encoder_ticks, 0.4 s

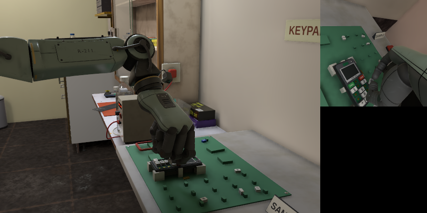R joints -22 -5 96 -34 -86 74, 465 43 41, -10 -2 -99, 61 -79 -5, 0, tips 22 42 129, 25 68 131, 8 53 78, -13 51 69. Torso joints 826. Base. Camera 397 -592 342, 7 96 -26, 100 -8 -1
1793,1992,3140,1660,1066,2886,0,22,42,129,25,68,131,8,53,78,-13,51,69,826,0,0,2048

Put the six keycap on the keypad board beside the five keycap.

1774,2024,3106,1660,977,3074,0,22,45,127,25,65,129,8,53,78,-13,51,69,826,0,0,2048
